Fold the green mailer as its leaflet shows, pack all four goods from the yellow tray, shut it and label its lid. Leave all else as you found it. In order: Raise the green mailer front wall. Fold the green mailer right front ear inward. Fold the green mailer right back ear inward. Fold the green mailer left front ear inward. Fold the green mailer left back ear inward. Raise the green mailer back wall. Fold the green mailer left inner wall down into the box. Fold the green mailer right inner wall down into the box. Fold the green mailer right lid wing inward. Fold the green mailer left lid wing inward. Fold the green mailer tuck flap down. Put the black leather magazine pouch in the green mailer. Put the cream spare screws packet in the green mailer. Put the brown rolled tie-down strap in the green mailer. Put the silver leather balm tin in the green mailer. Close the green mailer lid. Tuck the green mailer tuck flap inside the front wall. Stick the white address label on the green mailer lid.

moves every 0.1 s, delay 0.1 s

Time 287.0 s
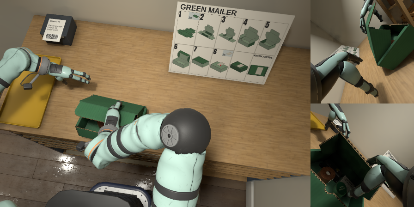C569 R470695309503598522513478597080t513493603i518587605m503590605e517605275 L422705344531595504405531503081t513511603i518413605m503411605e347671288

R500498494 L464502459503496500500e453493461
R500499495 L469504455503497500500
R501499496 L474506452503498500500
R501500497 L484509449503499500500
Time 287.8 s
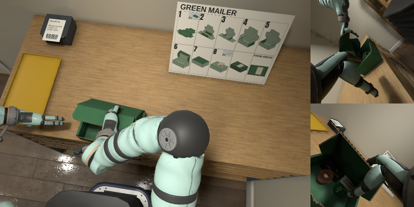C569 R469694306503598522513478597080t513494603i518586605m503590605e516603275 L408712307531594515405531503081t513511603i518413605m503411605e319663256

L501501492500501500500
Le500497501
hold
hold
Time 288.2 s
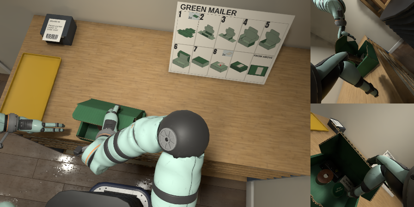C569 R469694306503598522513478597080t513494603i518586605m503590605e516603274 L408712305531594515405531503081t513511603i518413605m503411605e319662256

hold
hold
Rt499501500
hold
hold
hold
hold
hold
Rt500501500
hold
hold
hold
Rt501500500
hold
hold
hold
hold
hold
hold
hold
Rt499500500
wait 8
Rt500499501i500496501m500510498
Rt500501500i502514494m500517495
Rt500501500m500516495
Ri503513494m500512496
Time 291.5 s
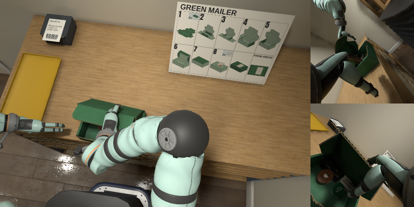C569 R469695306503598521513479597080t513495603i519596601m503605601e516603275 L408712305531594515405531503081t513511603i518413605m503411605e319662256

Ri503511493m500507498
Ri503508494
Ri501507494m500502499
Ri499503497
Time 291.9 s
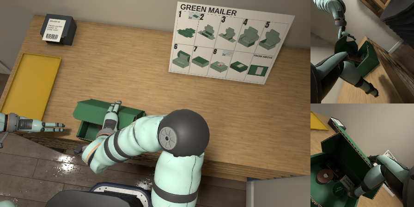C569 R469695307503598521513479597080t513494603i522606594m503612599e516604275 L408712305531594515405531503081t513511603i518413605m503411605e319662256

Ri498500500
hold
hold
hold
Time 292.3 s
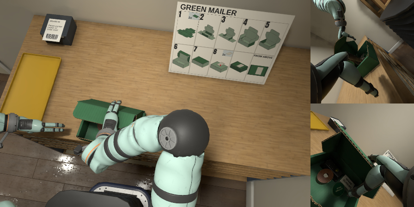C569 R469695307503598520513479597080t513495603i520607594m503612599e516604275 L408712305531594515405531503081t513511603i518413605m503411605e319662256

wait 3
R502500499
hold
R501499499
hold
hold
R501493498 L508503486501501500500
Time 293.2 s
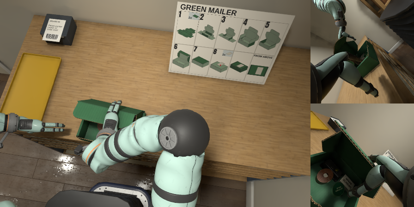C569 R469695307503598520513479597080t513495603i520607594m503612599e517604275 L408712305531594515405531503081t513511603i518413605m503411605e319662256

R500488497 L515508473502503500500
R500486496 L520510464503504500500
R501486496 L526512461504505500500
R500486496 L534513469504506500500
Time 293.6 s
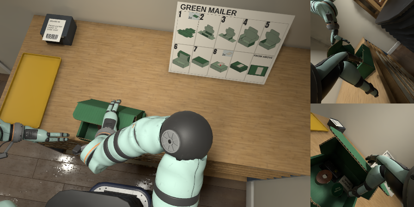C569 R469690306503598520513479597080t513495603i520607594m503612599e518600272 L415717293532593517405531509081t513511603i518413605m503411605e319664255

R500487497 L542512480503506500500
R501492499i500500501 L546512490502506500500
L547511496502506500500
L542509498502506500500
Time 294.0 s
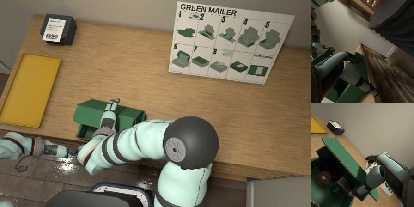C569 R469687305503598520513480597080t513495603i520608594m503612599e519598270 L436724286534592518407531520081t513511603i518412605m503411605e331682265

L535506500501505500500
L524502506
L514500512
R501498501 L508499513
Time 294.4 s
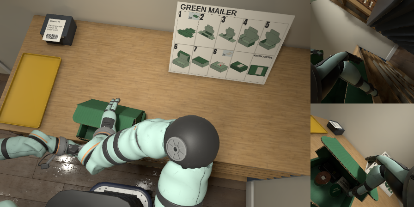C569 R469686305503598520513479597080t513495603i520607594m503612599e519598270 L447726289535592517408531524081t513511603i518412605m503411605e341689272

R501498505499500501500 L506498512
R502498511498501501500 L504498513
R503498515498501500500 L503499515
R503497517497500501500 L503499517
